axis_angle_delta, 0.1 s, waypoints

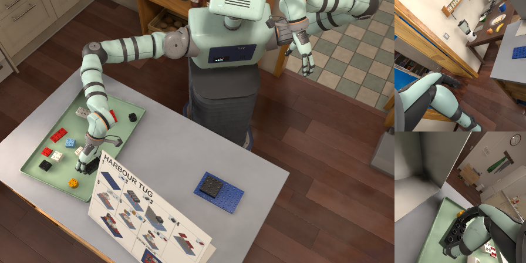R 541 -566 59, 0 0 -100, 62 -78 0, 59, tips 13 4 104, 17 75 105, 3 75 105. L 382 157 334, 0 0 -100, -91 -42 0, 81, tips 13 10 103, 18 -89 104, 3 -90 105. Base. Camera 1121 -257 1199, -51 6 -86, 11 99 0

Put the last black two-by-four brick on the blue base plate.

right position: -1.3 1.8 1.1; rotation: 0.74 0.36 -0.56 0.2; gripper: 4.5; thumb: 0.0 1.6 0.0; index: 0.0 -1.0 0.0; middle: 0.0 -0.6 -0.1
left position: 0.0 0.1 0.0; rotation: -0.93 0.23 0.29 0.4; thumb: 0.0 0.0 0.0
